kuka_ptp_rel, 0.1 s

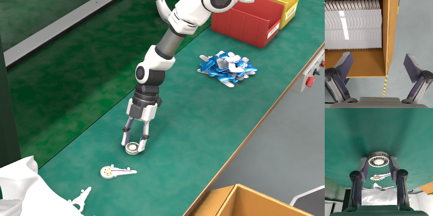R joints 85 49 62 69 -26 -117, 501 -655 772, 42 5 -90, -9 100 1, 41. L joints 123 0 98 0 -25 0, 563 248 979, 0 0 -100, 0 100 0, 96. Torso joints 778. Camera 1451 13 1875, -66 -40 -64, -55 83 4

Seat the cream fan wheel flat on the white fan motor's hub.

R: PTP_REL {A1 0.03, A2 0.03, A3 0.05, A4 0.02, A5 0.01, A6 -0.06}
R: GRIP(30.8)
